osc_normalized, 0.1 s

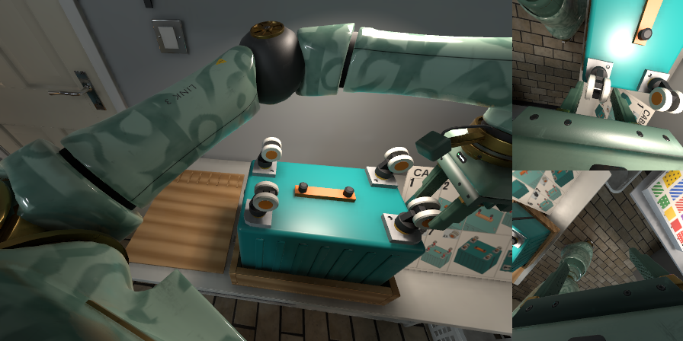R 415 -391 500, 0 0 -100, 0 -100 0, 110. L 478 -58 339, -1 1 -100, 88 48 0, 50. Base. Head 38 45. Camera 143 50 624, 56 43 -71, 61 -79 0

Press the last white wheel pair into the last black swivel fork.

[0.000, 0.000, 0.000, 0.000, 0.000, 0.000, -1.00, -0.048, 0.006, 0.080, 0.000, 0.000, 0.000, 0.09, 0.000, 0.000, 0.000, 0.000, 0.000]
